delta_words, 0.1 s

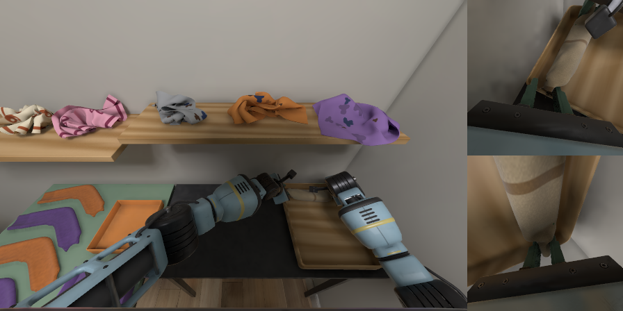R 450 590 400, 44 82 37, -16 -33 93, 18. L 226 575 410, 57 70 43, 27 33 -90, 30. Base. Head 0 42. Camera 621, 0 67 74, 100 0 0

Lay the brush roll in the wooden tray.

R right 0 tipaway 0 close 5 L right 0 tipaway 0 B500500500
